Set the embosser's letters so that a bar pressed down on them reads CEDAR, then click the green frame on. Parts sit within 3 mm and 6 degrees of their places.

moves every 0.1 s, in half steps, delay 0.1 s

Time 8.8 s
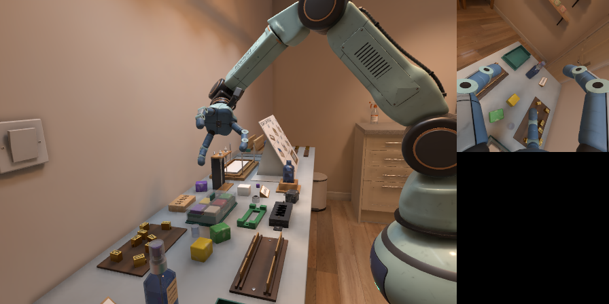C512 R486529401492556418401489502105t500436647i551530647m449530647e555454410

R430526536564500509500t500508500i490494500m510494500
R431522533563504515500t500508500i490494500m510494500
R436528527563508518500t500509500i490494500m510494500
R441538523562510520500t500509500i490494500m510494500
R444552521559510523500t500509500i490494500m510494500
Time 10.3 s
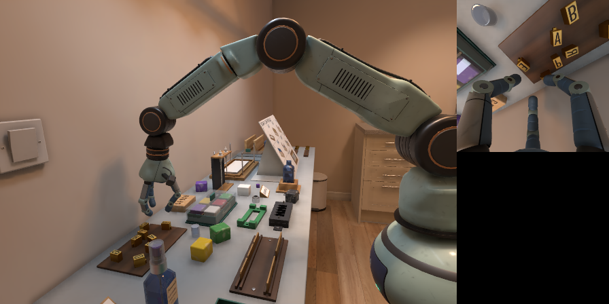C512 R443575422486599506401487489043t500469646i525515646m475515646e528477401

Ri501500500m499500500
hold
R500500500
Rt500510500i508505500m509495500
Rt500518500m514492501
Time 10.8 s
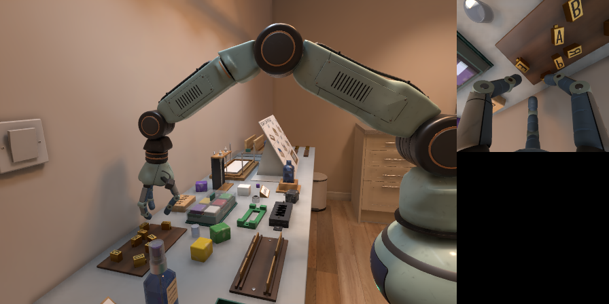C512 R443576422486599506402486489042t500472647i528516647m475514647e528477401

Rm514492500
hold
Rm505497499
hold
hold
hold
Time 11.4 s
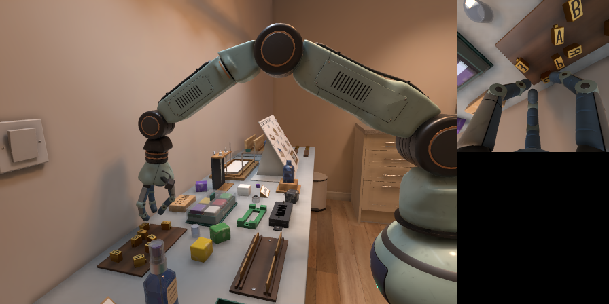C512 R443576422486599506402486489026t500488646i534520647m490506647e528477401

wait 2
R484504499
R472510498500498500500
R470516499
R477518499500498500500
R490510500500498500500
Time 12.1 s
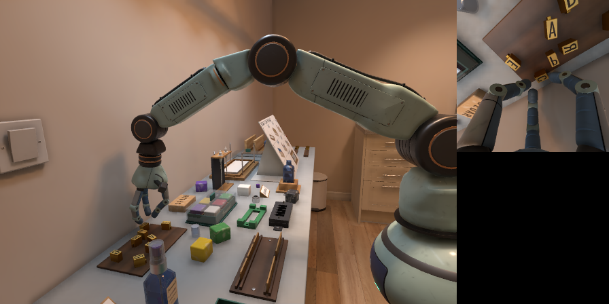C512 R437579422486599506402487488026t500488646i534520647m490506647e524484401

R497502499
hold
hold
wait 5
R497506502
R494514502
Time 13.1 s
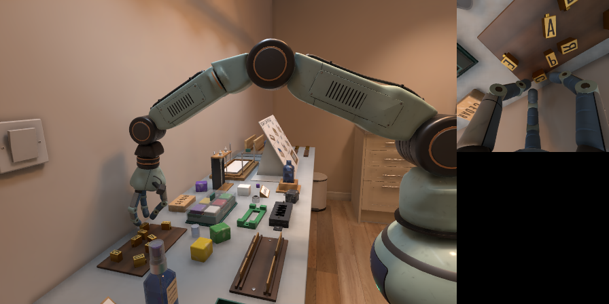C512 R436579422486599506402486487026t500488646i534520647m490506647e524485401

R496518501
R497518499
R498516501
R500514500
R500508500
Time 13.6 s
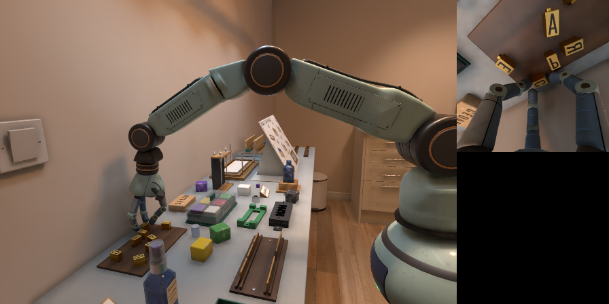C512 R436584422486599506402487487026t500488646i534520647m490506647e522488401

hold
hold
Rt500504500i492495500m503498500
hold
hold
hold
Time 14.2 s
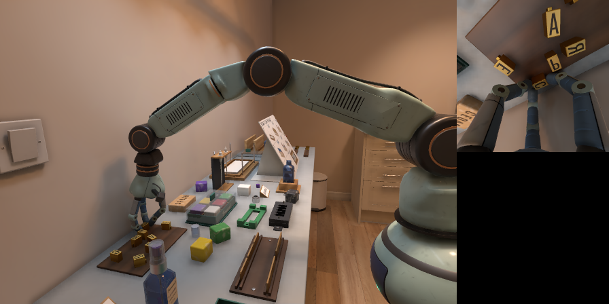C512 R436584422486599506402487487018t500491647i528517647m492504647e522488401

Rt500502499i495496499m503499499
Rt500503500i493495499m504499499
Rt500504499i492494498m505499499
Rt500505499i490494497m506499498
Ri490493496
R500502500t500505497i489493495m507499496
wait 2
R500478500
R506454498
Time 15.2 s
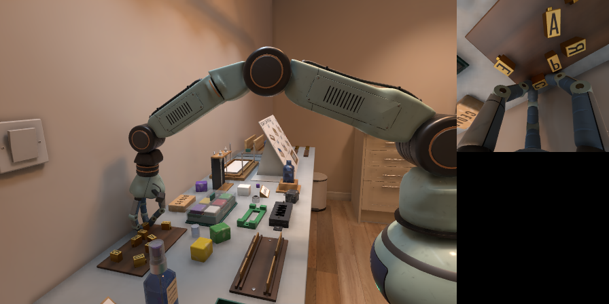C512 R436584422486599506402487487015t500492647i527516647m493504647e523487401

R530438487501494502500
R558436475502484503500
R585446468504472509500
R603462466507460514500
R615476470510450518500
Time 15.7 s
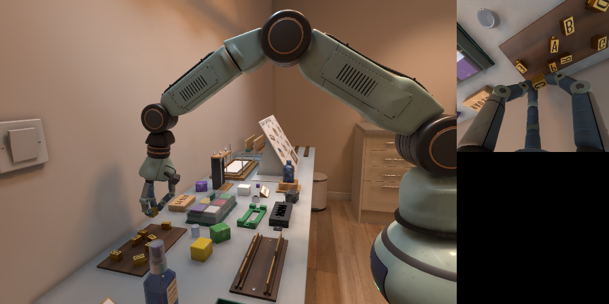C512 R450569417479597506406481472015t500492647i527515647m493504647e540462397

R618488477511446516500
R619494486515442511500
R620496495517440503500
R619498508515440497500
R615500519513440491500
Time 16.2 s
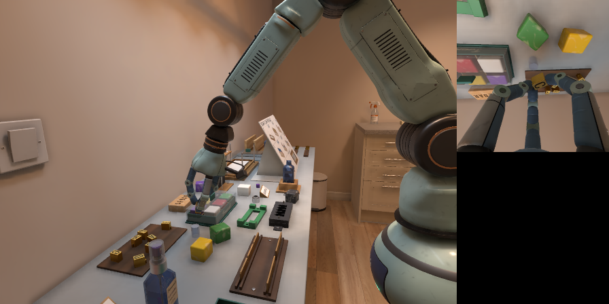C512 R485566413465593504441481422015t500492647i527515647m493504647e564444394

R612502530513438487500
R608502540511438485500
R604502552508436480500
R598504561503438476500
R592508570497442475500
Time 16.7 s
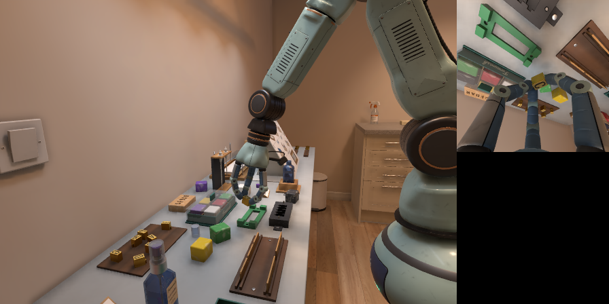C512 R512566423476597497487494401015t500492647i527515647m493504647e575440397

R586510577493450478500
R579516577490464482500
R565520570494478487500
R544528550497488492500
R524530527
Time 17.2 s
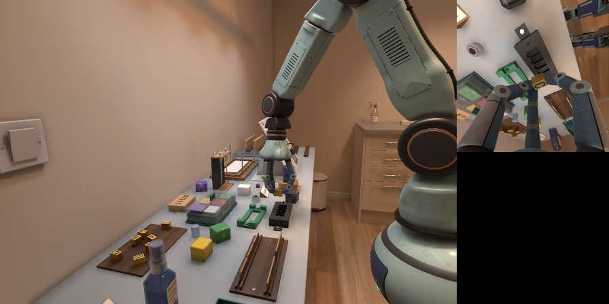C512 R533570442493599487520488403015t500492647i527515647m493504647e573443408

R509518513
R503506505
hold
hold
hold
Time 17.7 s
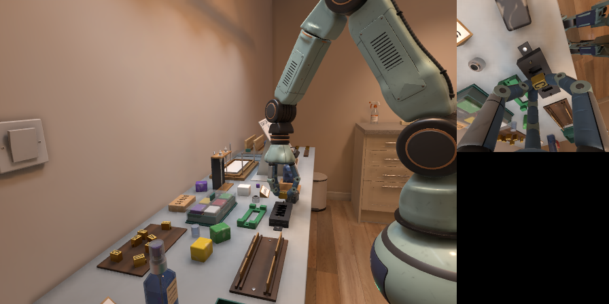C512 R535574444494599487521488403015t500492647i527515647m493504647e572444410

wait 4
R499500503500498500500
R499500506
R501506504
R499516503499500498500
R499526503
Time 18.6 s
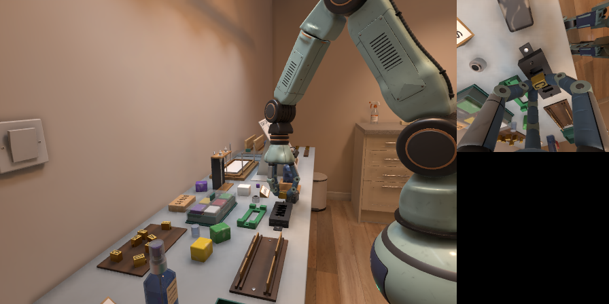C512 R535575445495599487522488403015t500492647i527515647m493504647e571446412

R498532501
R500524500
R502510499
R502504499
hold
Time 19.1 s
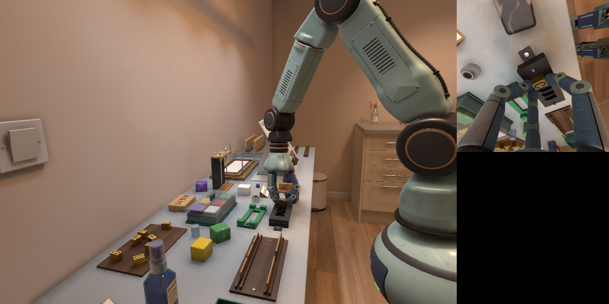C512 R535581445495599486522487403015t500492647i527515647m493504647e568448414

hold
hold
R500502500
R500504500
R500506500
R500506500
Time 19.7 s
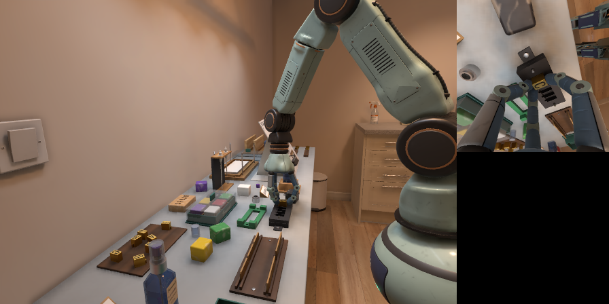C512 R535581445495599486522488403015t500492647i527515647m493504647e568448415

R500504500
hold
Rt500499500i498500500m501500500
Ri497499500
Ri496499500
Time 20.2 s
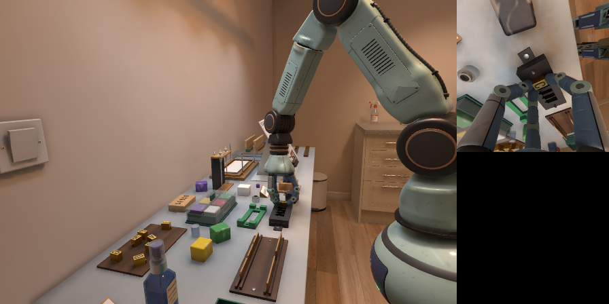C512 R535582445495599486522488403017t500492647i528516647m492504647e567449415

Rt500494500i505503500m498501500
Rt500491500i509505499m497502499
Rt500489500i513506498m497503499
Ri504502499m499501500
Rt500497501i498499500m501500500
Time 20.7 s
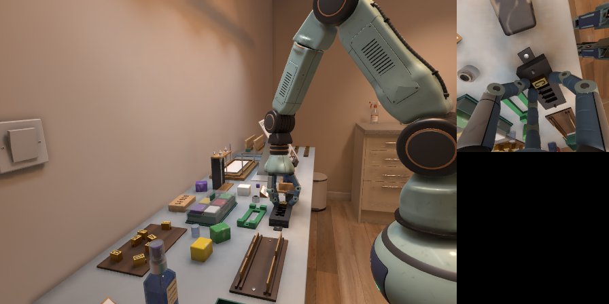C512 R535582445495599486522488403032t500483646i538521646m490506646e567449415

Rt500505502i495497501
hold
hold
hold
Ri499500500m500499501
